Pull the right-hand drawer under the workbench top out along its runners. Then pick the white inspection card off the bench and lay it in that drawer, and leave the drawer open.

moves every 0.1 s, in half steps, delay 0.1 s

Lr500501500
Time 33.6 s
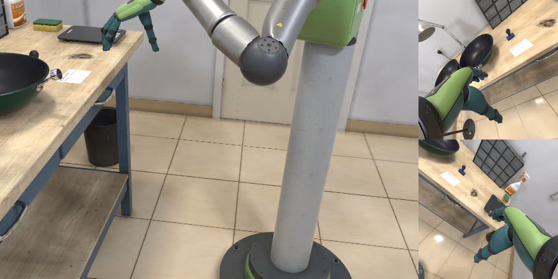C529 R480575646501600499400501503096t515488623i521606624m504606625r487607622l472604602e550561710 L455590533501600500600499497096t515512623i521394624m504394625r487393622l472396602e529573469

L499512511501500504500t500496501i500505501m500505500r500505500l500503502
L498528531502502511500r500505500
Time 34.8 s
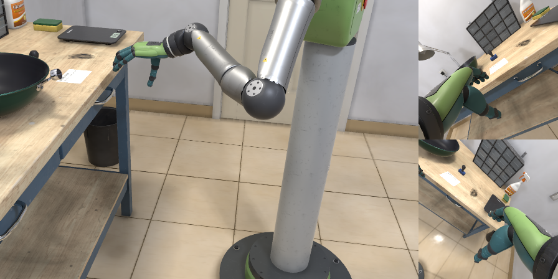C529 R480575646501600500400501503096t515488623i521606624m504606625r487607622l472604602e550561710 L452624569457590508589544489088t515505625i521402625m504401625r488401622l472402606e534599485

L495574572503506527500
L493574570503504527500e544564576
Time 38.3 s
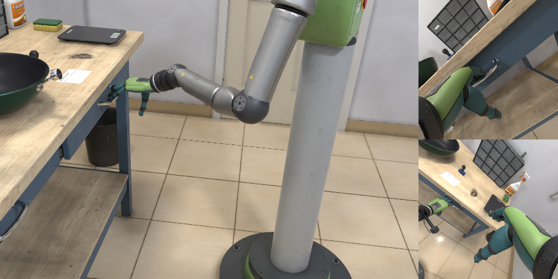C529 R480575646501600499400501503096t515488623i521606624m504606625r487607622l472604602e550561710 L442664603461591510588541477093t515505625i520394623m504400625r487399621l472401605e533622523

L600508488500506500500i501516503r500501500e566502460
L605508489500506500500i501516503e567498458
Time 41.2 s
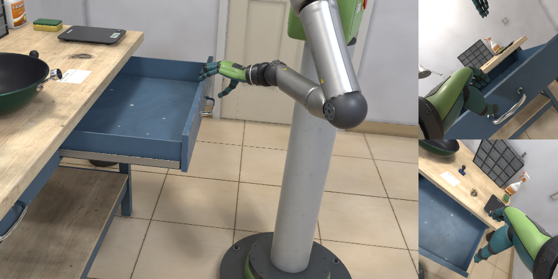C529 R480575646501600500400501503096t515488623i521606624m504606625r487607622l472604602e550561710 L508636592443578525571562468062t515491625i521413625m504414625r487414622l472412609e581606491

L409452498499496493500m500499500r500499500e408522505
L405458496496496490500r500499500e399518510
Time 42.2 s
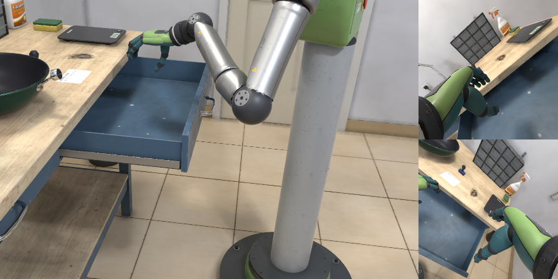C529 R480575646501600500400501503096t515488623i521606624m504606625r487607622l472604602e550561710 L455620589465593513589537474064t515493624i521414625m504414625r487413622l472412609e527610501

L394492487493488471500
L395496484492488470500
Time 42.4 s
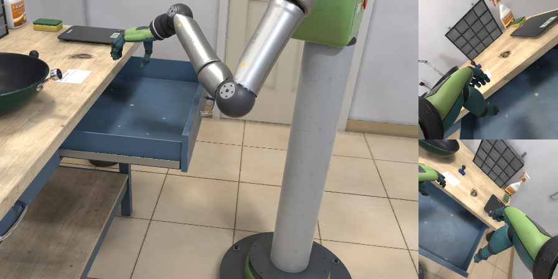C529 R480575646501600500400501503096t515488623i521606624m504606625r487607622l472604602e550561710 L443619587475596510593527477064t515493624i521414625m504414625r487413622l472412609e518608506

L395498484492488470500
L394500487493486471500
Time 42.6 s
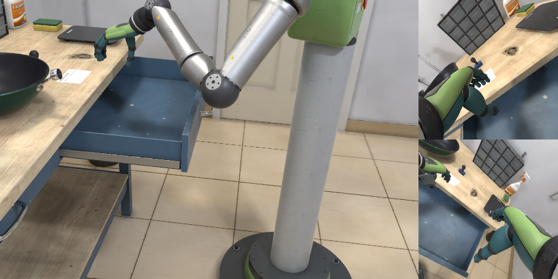C529 R480575646501600500400501503096t515488623i521606624m504606625r487607622l472604602e550561710 L432619586486599506597515480064t515493624i521414625m504414625r487413622l472412609e509605512

L397506487493488477500
L404510489494492481500
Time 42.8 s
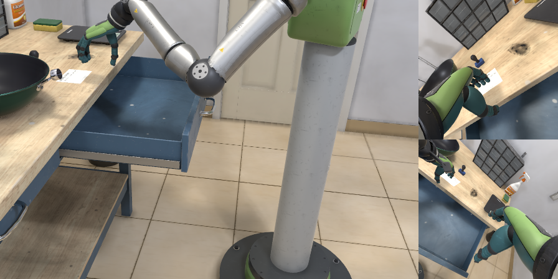C529 R480575646501600500400501503096t515488623i521606624m504606625r487607622l472604602e550561710 L421619584497600503599503485064t515493624i521414625m504414625r487413622l472412609e500601520

L421512493496494487500
L446510497497496494500
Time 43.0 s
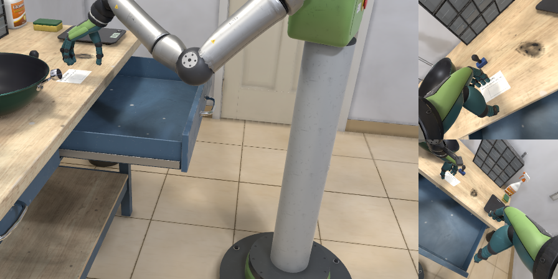C529 R480575646501600500400501503096t515488623i521606624m504606625r487607622l472604602e550561710 L410620583506600500599495488064t515493624i521414625m504414625r487413622l472412609e493597526

L473506497
L493504498499500501500
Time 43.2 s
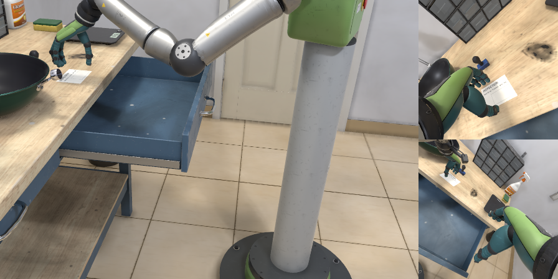C529 R480575646501600500400501503096t515488623i521606624m504606625r487607622l472604602e550561710 L404621582509600500599491489064t515493624i521414625m504414625r487413622l472412609e490594531

L500502500
hold
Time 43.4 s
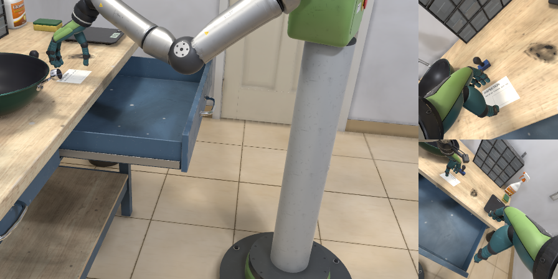C529 R480575646501600500400501503096t515488623i521606624m504606625r487607622l472604602e550561710 L403621582509600499599491489064t515493624i521414625m504414625r487413622l472412609e490593531

L500504500
L497514503
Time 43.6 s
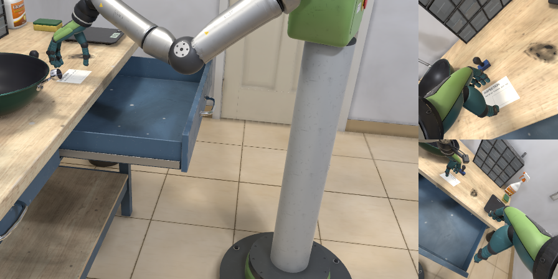C529 R480575646501600500400501503096t515488623i521606624m504606625r487607622l472604602e550561710 L403621582509600499599491489064t515493624i521414625m504414625r487413622l472412609e490593531

L496524504
L494530505
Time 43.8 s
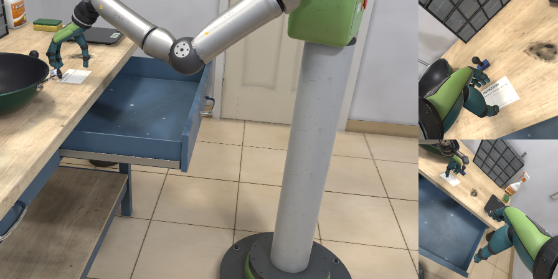C529 R480575646501600500400501503096t515488623i521606624m504606625r487607622l472604602e550561710 L403623583509600499599491489064t515493624i521414625m504414625r487413622l472412609e490593531

L493530504
L494528503
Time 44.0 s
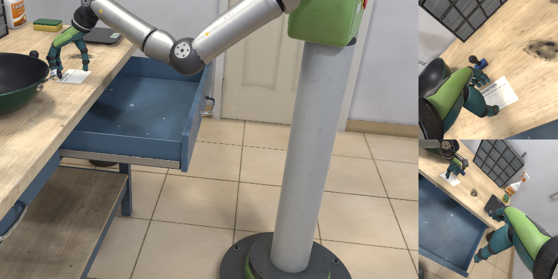C529 R480575646501600500400501503096t515488623i521606624m504606625r487607622l472604602e550561710 L402626583509600499599491489064t515493624i521414625m504414625r487413622l472412609e490594532

L501524501
L524514500e511510482
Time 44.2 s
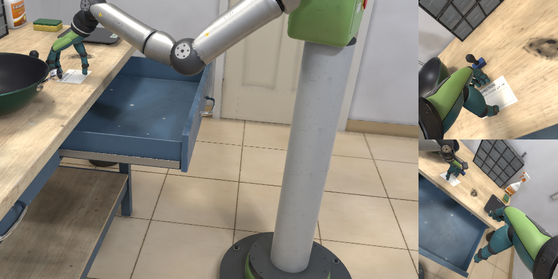C529 R480575646501600500400501503096t515488623i521606624m504606625r487607622l472604602e550561710 L401628583508600499599492489063t515493624i521415625m504414625r487413622l472412609e490595533

L548514497i500499500
L566514492
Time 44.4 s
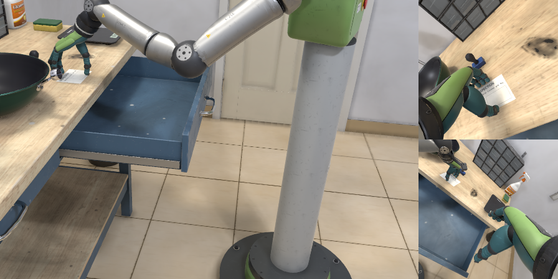C529 R480575646501600499400501503096t515488623i521606624m504606625r487607622l472604602e550561710 L404629583507600500599493489065t515493624i521413625m504412625r487413622l472412609e491596531

L576512491
L573512491i501502501m500503501
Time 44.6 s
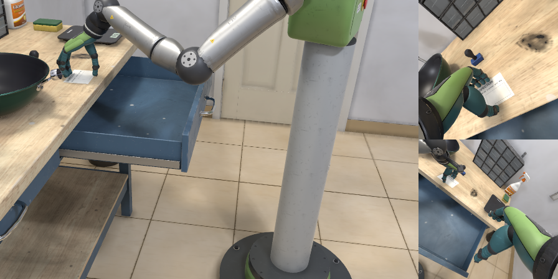C529 R480575646500600499400501503096t515488623i521606624m504606625r487607622l472604602e551561710 L411629583506600500599494489066t515493624i521412625m504411625r487413622l472412609e495598527

L564512494m500504501
L548512494
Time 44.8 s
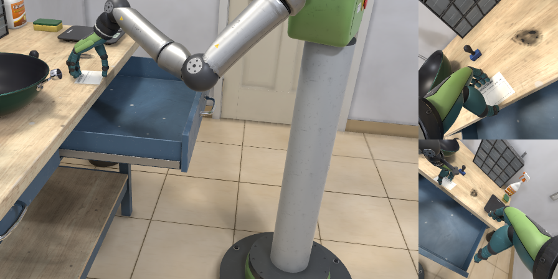C529 R480575646501600499400501503096t515488623i521606624m504606625r487607622l472604602e550561710 L418629582506600500599494489066t515493624i521412626m504411625r487413622l472412609e498601523

L534510496i500504500m501505501
L514498498
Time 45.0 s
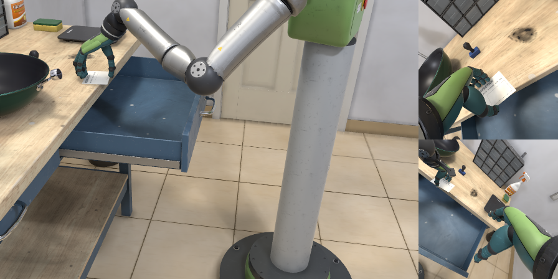C529 R480575646501600499400501503096t515488623i521606624m504606625r487607622l472604602e550561710 L422629581506600500599494489066t515493624i522411626m504412625r487413622l472412609e501602520

L504488499499500496500i499504500
L509490498500500506500i499501500
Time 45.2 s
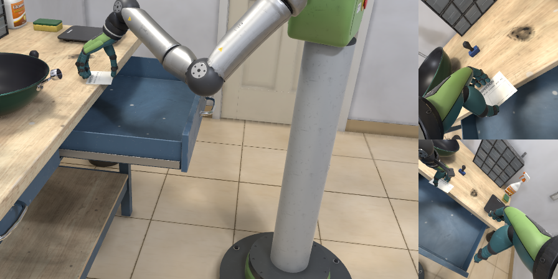C529 R480575646501600499400501503096t515488623i521606624m504606625r487607622l472604602e550561710 L424628581507600499599493489063t515493624i521415626m505415626r487413622l472412609e502602519

L523496496501500516500i500499499m499499499
L539506495501500526500m499498499
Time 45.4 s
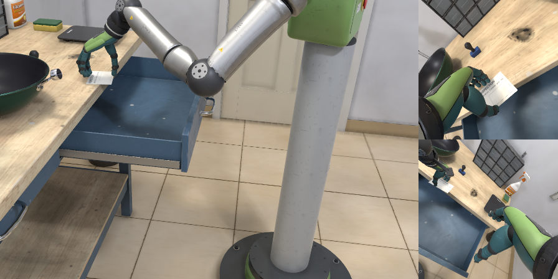C529 R480575646501600499400501503096t515488623i521606624m504606625r487607622l472604602e551561710 L425627581504600499599496489062t515493624i521415626m505416626r487413622l472412609e502603519

L543510497504500534500i500499500
L531512496505500536500
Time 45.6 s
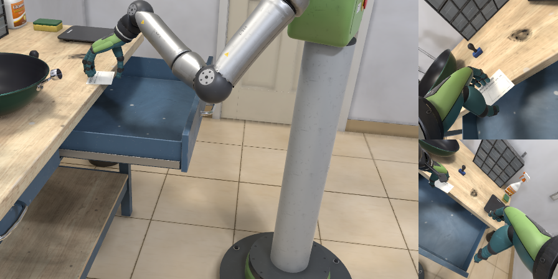C529 R480575646501600499400501503096t515488623i521606624m504606625r487607622l472604602e550561710 L429628581493600500599507490063t515493624i521414625m504415625r487413622l472412609e507605514

L517514498505500536500
L507514502504500534500
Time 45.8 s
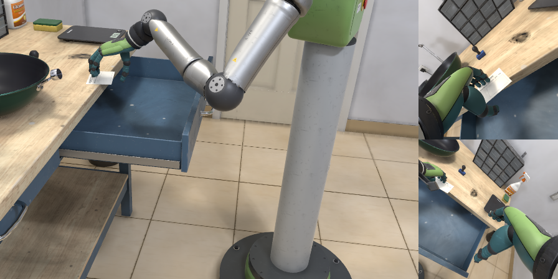C529 R480575646501600499400501503096t515488623i521606624m504606625r487607622l472604602e550561710 L431629580479598502597521490064t515493624i521414625m504414625r487413622l472412609e513607510

L504516502502502533500
L503512500503502527500
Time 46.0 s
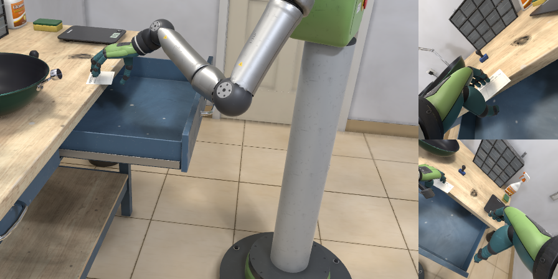C529 R480575646501600499400501503096t515488623i521606624m504606625r487607622l472604602e550561710 L431630580466594503594534490064t515493624i521414625m504414625r487413622l472412609e519610508

L501508499502500517500
hold
